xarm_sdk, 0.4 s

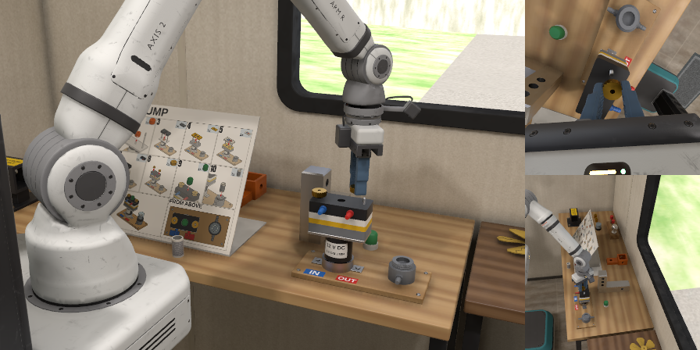R 503 -259 188, -1 0 -100, -85 -53 1, 24. Base. Camera -508 -542 566, 85 40 -33, 43 -90 1
arm.set_servo_cartesian([503.3, -258.8, 187.8, 179.7, 0.4, -57.7])
arm.set_gripper_position(188)
base.move(0.0, 0.0, 0.0)

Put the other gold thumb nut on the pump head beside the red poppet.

arm.set_servo_cartesian([507.2, -264.5, 186.3, 179.7, 0.4, -57.8])
arm.set_gripper_position(119)
base.move(-0.2, 0.0, 0.0)
